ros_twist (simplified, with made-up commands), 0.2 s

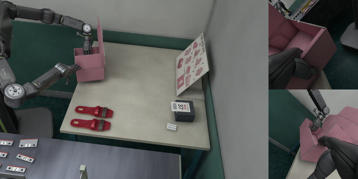R 451 -190 931, 8 14 -99, 49 86 16, 81, tips 13 -32 89, 18 110 90, 2 108 92, -10 111 88, -26 105 70. L 576 141 837, 3 7 -100, 27 96 8, 3, tips 16 -37 103, 17 -53 104, 3 -51 103, -10 -48 101, -23 -50 91. Base. Camera 477 -1431 2045, 22 67 -71, 97 -25 6

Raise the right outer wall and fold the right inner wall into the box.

right_twist: {linear: {x: 0.012, y: -0.006, z: 0.010}, angular: {x: 0.02, y: 0.00, z: 0.19}}
right_gripper: {position: 0.080}
right_thumb: {thumb_x: 0.000, thumb_y: 0.000, thumb_z: 0.000}
right_index: {index_x: -0.007, index_y: 0.001, index_z: -0.001}
right_middle: {middle_x: 0.000, middle_y: 0.000, middle_z: 0.000}
right_ring: {ring_x: 0.000, ring_y: 0.000, ring_z: 0.000}
right_little: {little_x: 0.000, little_y: 0.000, little_z: 0.000}
left_twist: {linear: {x: 0.000, y: 0.000, z: 0.000}, angular: {x: 0.00, y: 0.00, z: 0.00}}
left_gripper: {position: 0.000}
left_thumb: {thumb_x: 0.000, thumb_y: 0.000, thumb_z: 0.000}
left_index: {index_x: 0.000, index_y: 0.000, index_z: 0.000}
left_middle: {middle_x: 0.000, middle_y: 0.000, middle_z: 0.000}
left_ring: {ring_x: 0.000, ring_y: 0.000, ring_z: 0.000}
left_little: {little_x: 0.000, little_y: 0.000, little_z: 0.000}
cmd_vel: {linear: {x: 0.000, y: 0.000}, angular: {z: 0.00}}
